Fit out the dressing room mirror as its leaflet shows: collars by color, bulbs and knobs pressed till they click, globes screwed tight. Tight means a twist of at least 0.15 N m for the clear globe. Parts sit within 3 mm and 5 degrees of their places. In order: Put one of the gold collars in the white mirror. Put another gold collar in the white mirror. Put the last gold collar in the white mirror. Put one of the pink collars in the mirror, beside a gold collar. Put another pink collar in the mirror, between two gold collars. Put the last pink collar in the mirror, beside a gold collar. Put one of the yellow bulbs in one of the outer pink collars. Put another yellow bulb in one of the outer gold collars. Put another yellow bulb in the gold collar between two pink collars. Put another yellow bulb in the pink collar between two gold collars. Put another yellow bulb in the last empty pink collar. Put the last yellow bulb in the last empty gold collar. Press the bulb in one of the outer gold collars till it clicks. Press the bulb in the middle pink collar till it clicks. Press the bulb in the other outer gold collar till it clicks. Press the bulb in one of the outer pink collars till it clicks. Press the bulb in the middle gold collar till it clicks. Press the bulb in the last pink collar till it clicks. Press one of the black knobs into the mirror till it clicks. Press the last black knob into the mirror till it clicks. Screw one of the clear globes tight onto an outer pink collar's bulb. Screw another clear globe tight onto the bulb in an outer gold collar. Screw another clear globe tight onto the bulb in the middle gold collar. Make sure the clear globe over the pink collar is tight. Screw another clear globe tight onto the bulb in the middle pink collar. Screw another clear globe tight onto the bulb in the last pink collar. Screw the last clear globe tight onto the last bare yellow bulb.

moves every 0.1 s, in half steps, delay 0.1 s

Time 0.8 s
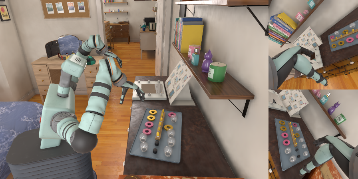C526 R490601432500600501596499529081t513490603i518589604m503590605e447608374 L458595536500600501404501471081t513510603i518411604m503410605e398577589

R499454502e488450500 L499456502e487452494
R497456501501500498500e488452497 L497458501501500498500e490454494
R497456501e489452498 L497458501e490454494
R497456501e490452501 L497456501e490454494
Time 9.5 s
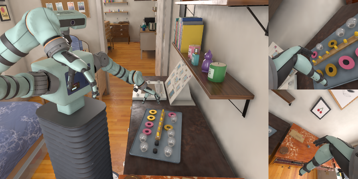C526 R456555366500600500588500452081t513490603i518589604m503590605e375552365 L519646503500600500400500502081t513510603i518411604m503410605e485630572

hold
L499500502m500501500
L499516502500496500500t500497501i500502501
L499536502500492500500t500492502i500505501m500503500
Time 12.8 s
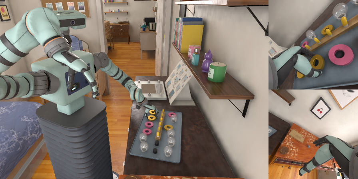C526 R456555366500600500588500452081t513490603i518589604m503590605e375552365 L520674503500600500401500488048t514486604i518423607m503429605e477637573

Li500504500m501514497
Lt499488498m501514498
Lt499487498i500502500
hold
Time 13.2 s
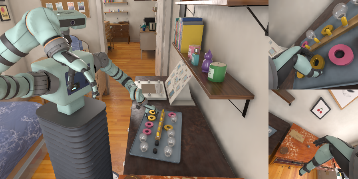C526 R456555366500600500588500452081t513490603i518589604m503590605e375552365 L520674503500600500401500488047t514487604i518426607m503430605e477637573

hold
L499476502e508496498
L500454507e509492501
L506438535500494500500e504484519
L513434570500488500500e497470546
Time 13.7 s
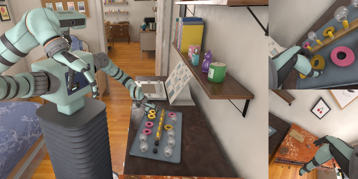C526 R456555366500600500588500452081t513490603i518589604m503590605e375552365 L520670504500600500401500488047t514487604i518426607m503430606e478636573

L520448603500482500500e485458569
L524466622500476500500e473448583
L526480630502472501500
L528484631503470499500
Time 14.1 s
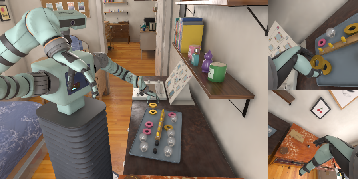C526 R456555366500600500588500452081t513490603i518589604m503590605e375552365 L524659524500600499403500476047t514487604i518426607m503430606e475627588

L528486631501468498500
L525486632501466498500t498486498
L525486632503464499500
L526486630502464501500
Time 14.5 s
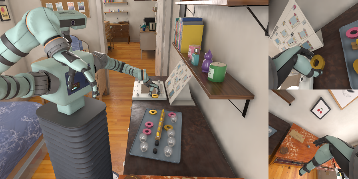C526 R456555366500600500588500452081t513490603i518589604m503590605e375552365 L530656549500600499410499456047t514487604i518426607m503430606e465616603

L528486631503464499500
L527488633503464499500
L527488633501464498500
L525486632501464498500
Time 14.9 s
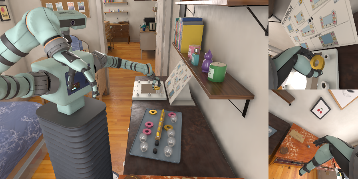C526 R456555366500600500588500452081t513490603i518589604m503590605e375552365 L537654581499600499427499431047t513487604i518426607m503430606e458609609

L525486632503464499500
L525486632503466499500
L525486632503470499500
L524488629503472499500
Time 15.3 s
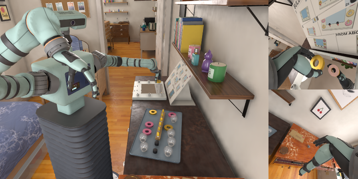C526 R456555366500600500588500452081t513490603i518589604m503590605e375552365 L543651610499600499447499415047t513487604i518426607m503430606e458607610

L523488621503474499500
L520488610504478498500
L514488582504486498500
L507492552503492499500
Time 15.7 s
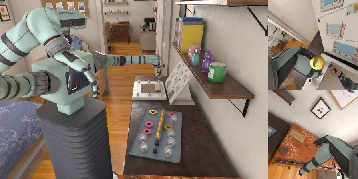C526 R456555366500600500588500452081t513490603i518589604m503590605e375552365 L549649637499600499465498407047t513487604i518426607m503430606e466604607

L501494524
hold
hold
hold
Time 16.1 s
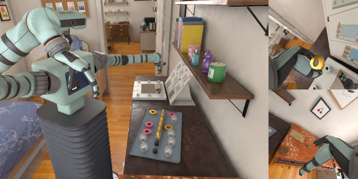C526 R456555366500600500588500452081t513490603i518589604m503590605e375552365 L550648644499600499468499405047t513487604i518426607m503430606e469603606

hold
L497496501501500498500
L497504498
L495520497
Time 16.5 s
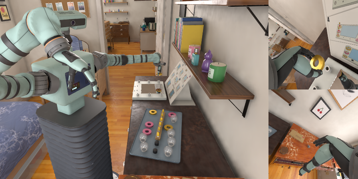C526 R456555366500600500588500452081t513490603i518589604m503590605e375552365 L550648644500600500468500405047t513487604i518426607m503430606e469603606

L495538497
L495554497
L497554498
L498542499
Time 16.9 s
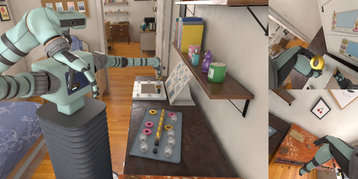C526 R456555366500600500588500452081t513490603i518589604m503590605e375552365 L549659643500600500468500405047t513487604i518426607m503430606e469607604

L497530498
L497522498
L496518500
L497516501
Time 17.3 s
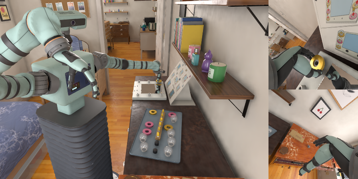C526 R456555366500600500588500452081t513490603i518589604m503590605e375552365 L549666643500600500468500405047t513487604i518426607m503430606e469611602

L498510499
L498502499
hold
hold
L497498501500498500500t500493499i500501500m501507499
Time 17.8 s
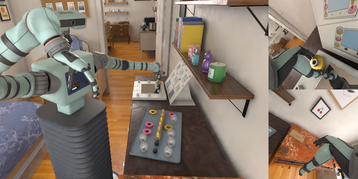C526 R456555366500600500588500452081t513490603i518589604m503590605e375552365 L549669643500600500468500405047t513487604i518426607m503430606e470612601

Lt500501500i500501500m500501500
L498496499500498500500i500499500m500499500
L498496499500496500500t500501500i500498500m500498500
L498496499500496500500t500501500i500497500m500498500
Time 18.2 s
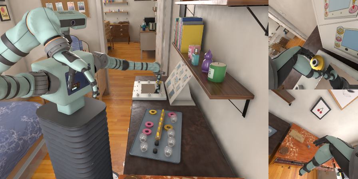C526 R456555366500600500588500452081t513490603i518589604m503590605e375552365 L549669643500600500469500405050t513490604i518426607m503429606e471612601

Lt500502500i500496500m500497500
L497494501500498500500t500514500i500491499m500490500
L497486501t500521498i500490498m500486499
L497470498t500525496i500491498m500487499
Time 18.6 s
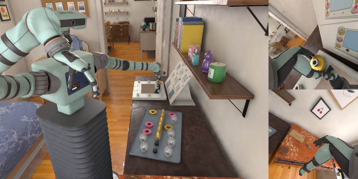C526 R456555366500600500588500452081t513490603i518589604m503590605e375552365 L549668643500600500472500404061t513494605i518419607m503422606e471612601

L498456492t500513497
L498448463500506500500t500503500i500496499
L498450425500512500500t500497501
L497466394500518500500e474496514
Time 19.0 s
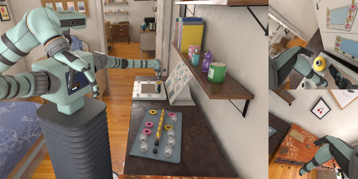C526 R456555366500600500588500452081t513490603i518589604m503590605e375552365 L550659637500600500468500405081t512512602i518412605m503412605e469610603

L496486376500526500500t500498501
L496498369499530502500
L494502368497534501500
L489502368497536501500i499500500
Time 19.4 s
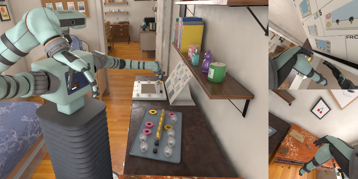C526 R456555366500600500588500452081t513490603i518589604m503590605e375552365 L549657611501600502450502413081t512510603i518412605m503412605e464611605

L486502370496538502500i499500500
L480502371497538501500i501500500
L474504370497540501500i501500500
L470504372497540501500
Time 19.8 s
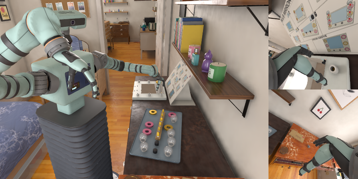C526 R456555366500600500588500452081t513490603i518589604m503590605e375552365 L546658582501600501428501431081t512509604i518412605m503412605e463615604

L466502374499540502500e517514485
L462502374499538502500e522516481
L456502375497538501500
L452504377497536501500
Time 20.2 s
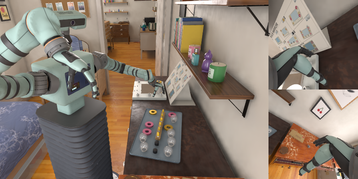C526 R456555366500600500588500452081t513490603i518589604m503590605e375552365 L538659554501600501411501455081t512509604i518414605m503412605e466619600

L450504378496532502500
L452506386497528501500
L458510402499524502500
L469514430499516502500
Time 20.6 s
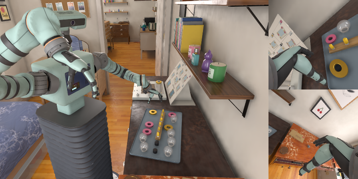C526 R456555366500600500588500452081t513490603i518589604m503590605e375552365 L528661529501600501403501476081t512509604i518414605m503412605e471627591

L481516459497510501500
L490510482
hold
L499498502500500500500
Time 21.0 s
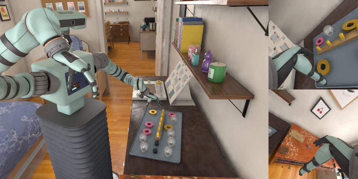C526 R456555366500600500588500452081t513490603i518589604m503590605e375552365 L524664521500600500402500482081t512509604i518414605m503412605e472632586

hold
L499500502t500498501i500501500m500503500
L499512502t500496501i500504500m500506500
L499526502t500495501i500503500
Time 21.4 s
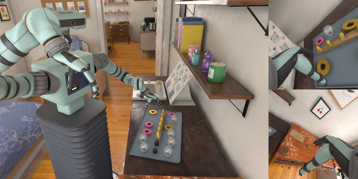C526 R456555366500600500588500452081t513490603i518589604m503590605e375552365 L524665521500600500402500482081t512509604i518416606m503413605e472632585

L499534502i500500499m500506500
L499534502t500496500m500506500
L499526502i500497498m500505500
L497518501i500492498m500505500
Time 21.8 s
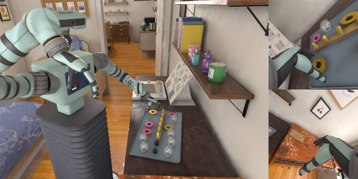C526 R456555366500600500588500452081t513490603i518589604m503590605e375552365 L525671521500600500402500482071t512504605i518421607m503420605e471633585

L497508501t500498499m500505500
Lt500496500m500505500
Lt500495500m500505500
Lt500495500m500505500
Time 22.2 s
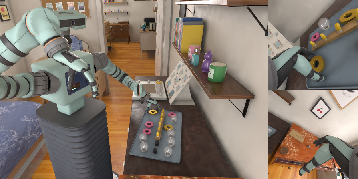C526 R456555366500600500588500452081t513490603i518589604m503590605e375552365 L524674521500600500402500482067t513500605i518413605m503427605e470634585

Lt500496500m500505500
Lt500496500m500505500
Lt500496500m500505500
Lt500496500m500505500
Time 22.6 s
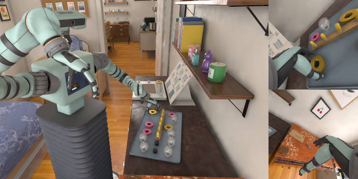C526 R456555366500600500588500452081t513490603i518589604m503590605e375552365 L524674521500600500402500482060t513495605i518413605m503432605e470634585

Lt500499500m500500501
Lt500495500i500504501m500501500
Lt500488499i500508502m500503499
Lt501483498i500511502m500506498
Lt500486499
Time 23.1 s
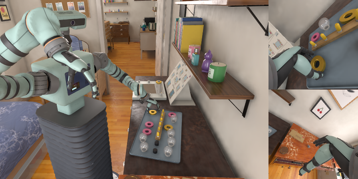C526 R456555366500600500588500452081t513490603i518589604m503590605e375552365 L524674521500600500402500482055t513492605i518417606m503433606e470634585

Lt500486499i500507501m500511498
Li500505500m501513497
hold
Lt499487498i500503500m501514497
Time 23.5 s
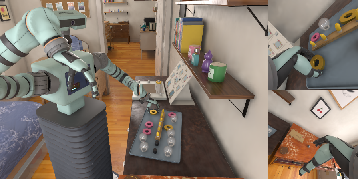C526 R456555366500600500588500452081t513490603i518589604m503590605e375552365 L524674521500600500402500482047t514488605i518426607m503431605e470634585

Lm501514497
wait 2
L499480502e509492501
L500460504e511488505
L497440524500494500500e503482514
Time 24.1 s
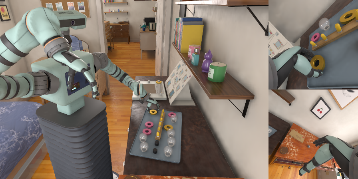C526 R456555366500600500588500452081t513490603i518589604m503590605e375552365 L524673521500600500402500482047t514489605i518428607m503432605e471633586

L495430549500484500500e496476526
L494438579500472500500
L494450603500462500500t498485498i500501500
L494462610502456501500
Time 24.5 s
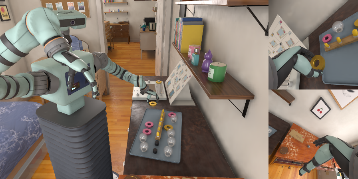C526 R456555366500600500588500452081t513490603i518589604m503590605e375552365 L524660531500600500404500471047t514489605i518428607m504432605e469628592

L494472610502452501500
L496474611502452501500
L496474611502454501500
L494476606503458499500
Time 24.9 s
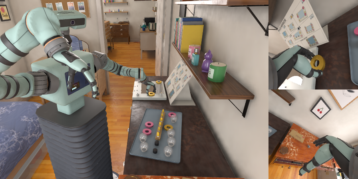C526 R456555366500600500588500452081t513490603i518589604m503590605e375552365 L523653555500600499420499440047t513489605i518428607m504432605e460622601

L494480596503466499500
L495484571503478499500
L497488546502486501500
L498492522
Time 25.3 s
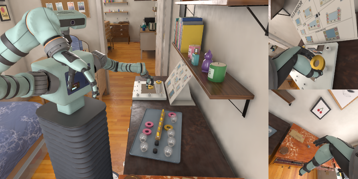C526 R456555366500600500588500452081t513490603i518589604m503590605e375552365 L522649575500600499437500423047t513489605i518428607m504432605e453617607

hold
L497498501
hold
L497500501501500498500
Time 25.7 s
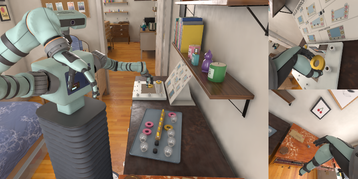C526 R456555366500600500588500452081t513490603i518589604m503590605e375552365 L522648578500600500439500421047t513489605i518428607m504432605e452616608

L496512502
L494528501
L494546501
L496558500
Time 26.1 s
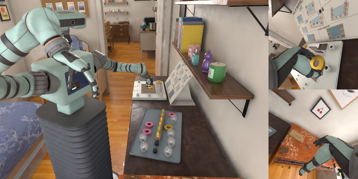C526 R456555366500600500588500452081t513490603i518589604m503590605e375552365 L522652578500600500439500421047t513489605i518428607m504432605e451618607

L496550500499500497500
L497538501
L497528501
L497520501
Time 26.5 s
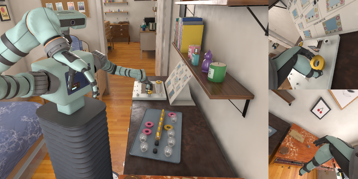C526 R456555366500600500588500452081t513490603i518589604m503590605e375552365 L522663578501600500439501421047t513489605i518428607m504432605e447623605

L497516501
L498516499
L500508500
L499500502
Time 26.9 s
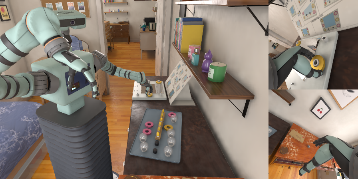C526 R456555366500600500588500452081t513490603i518589604m503590605e375552365 L522668578501600500439501421047t513489605i518428607m504432605e447624604

hold
hold
L498498499500498500500t499489499m500510498
Lt500496500i500501500m500504500
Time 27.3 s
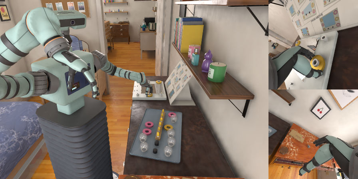C526 R456555366500600500588500452081t513490603i518589604m503590605e375552365 L522669578501600500439501421047t513489605i518428607m504432605e447624604

L497496501500498500500t500501500i500499500m500499500
L497496501500496500500t500501500i500498500m500499500
L499498502500496500500t500502500i500497501m500498500
L499498502t500502500i500497501m500498500
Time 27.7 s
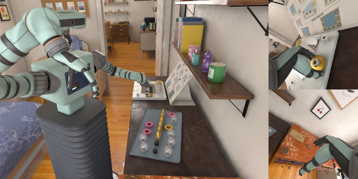C526 R456555366500600500588500452081t513490603i518589604m503590605e375552365 L522669578501600500441501419050t513491605i518426607m503430606e447625604

L497494501500498500500t500507500i500494500m500493500
L497488501t500514500i500491498m500483499
L497472501t500517499i500490497m500482499
L503456495i500491497m500488499
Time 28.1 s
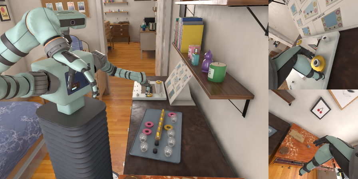C526 R456555366500600500588500452081t513490603i518589604m503590605e375552365 L521667578501600500442501419069t513501605i518419607m503420606e447625604

L524450470500502500500
L546450442500504500500
L564466418500506500500i500498500
L576484404500508500500
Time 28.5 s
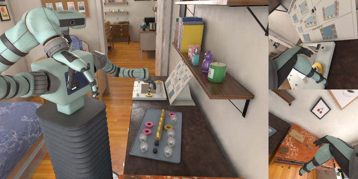C526 R456555366500600500588500452081t513490603i518589604m503590605e375552365 L529657569501600500440501420081t513509604i518412604m503412605e456626600

L575492396500510500500
L570496390498510499500
L557498385498512499500i500501500
L546498380498512499500
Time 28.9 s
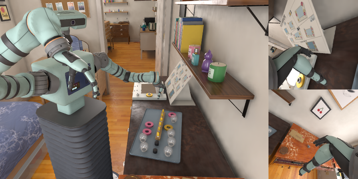C526 R457555366500600500588500452081t513490603i518589604m503590605e375552365 L544657548500600501436500423081t513510604i518411604m503412605e477630582

L532500376498512499500i500501500e555504407
L518500371498514499500e546502406
L504500370498512499500e532506404
L490500370498512499500e520508401
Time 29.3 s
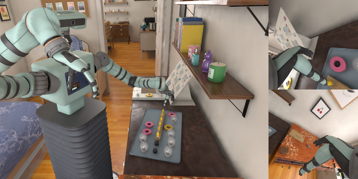C526 R456555366500600500588500452081t513490603i518589604m503590605e375552365 L552657517500600501428500431081t513510604i518412604m503412605e490632561

L477500372498512499500e510506402
L471504375498510499500e505500406
L471512385498510499500e504494415
L475518401498508499500e505490429
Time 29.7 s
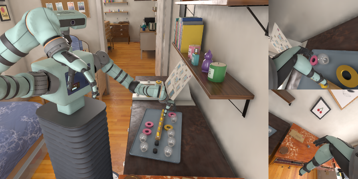C526 R456555366500600500588500452081t513490603i518589604m503590605e375552365 L548658492500600501423500436081t513510604i518412604m503412605e492633539

L483524434
L490526470497502501500
L495514492
L497502501
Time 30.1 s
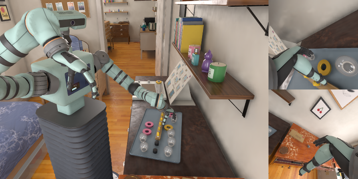C526 R456555365500600500588500452081t513490603i518589604m503590605e375552365 L544664476500600500421500439081t513510604i518412604m503412605e492632528

hold
hold
L499512502t500494501i500506501m500504500
L501528503t500492501i500508501m500506500
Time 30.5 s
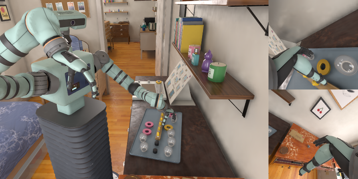C526 R456555366500600500588500452081t513490603i518589604m503590605e375552365 L544664476500600500421500439081t513509604i518412604m503412605e492632528

L500534504t500492501i500508501
L498534503t500495500i500506500m500506500
L498526503t500496500i500505500m500506500
L498516503t500496500i500505500m500506500
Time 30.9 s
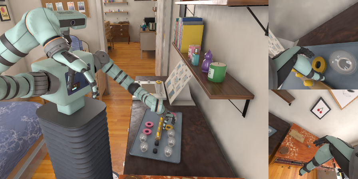C526 R456555366500600500588500452081t513490603i518589604m503590605e375552365 L544672476500600500421500439068t513501605i518422605m503419605e492632529

L498508503t500495500i500505500m500506500
Lt500495500i500505500m500505500
Lt500496500i500505500m500505500
Lt500496500i500505500m500505500
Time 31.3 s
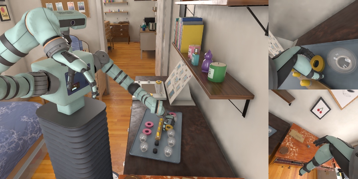C526 R456555366500600500588500452081t513490603i518589604m503590605e375552365 L544674476500600500421500439057t513496605i518428605m503426605e492633529

Lt500496500i500505500m500505500
Lt500496500i500501500m500505500
Lt500501500m500505500
Lm500505500
Lt500497500i500502500m500500501
